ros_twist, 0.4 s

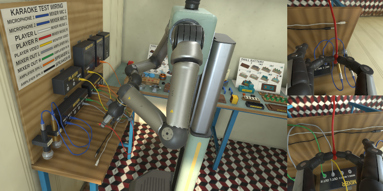R 374 -19 124, 39 10 -92, 3 99 12, 5, tips 0 -14 128, 23 78 146, 0 9 131, -23 77 145. L 397 216 189, 52 16 -84, 10 96 25, 5, tips 0 14 130, 23 -77 145, 0 -9 132, -23 -77 145. Base. Camera 174 1013 821, 4 -88 -48, -99 -10 9

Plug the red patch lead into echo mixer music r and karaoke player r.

right_twist: {linear: {x: 0.000, y: -0.002, z: 0.000}, angular: {x: 0.00, y: 0.00, z: 0.00}}
right_gripper: {position: 0.000}
right_thumb: {thumb_x: 0.000, thumb_y: 0.000, thumb_z: 0.000}
right_index: {index_x: 0.000, index_y: 0.000, index_z: 0.000}
right_middle: {middle_x: 0.000, middle_y: 0.000, middle_z: 0.000}
right_ring: {ring_x: 0.000, ring_y: 0.000, ring_z: 0.000}
left_twist: {linear: {x: 0.056, y: -0.002, z: 0.054}, angular: {x: 0.01, y: 0.00, z: 0.01}}
left_gripper: {position: 0.000}
left_thumb: {thumb_x: 0.000, thumb_y: 0.000, thumb_z: 0.000}
left_index: {index_x: 0.000, index_y: 0.000, index_z: 0.000}
left_middle: {middle_x: 0.000, middle_y: 0.002, middle_z: 0.000}
left_ring: {ring_x: 0.000, ring_y: 0.000, ring_z: 0.000}
cmd_vel: {linear: {x: 0.000, y: 0.000}, angular: {z: 0.000}}
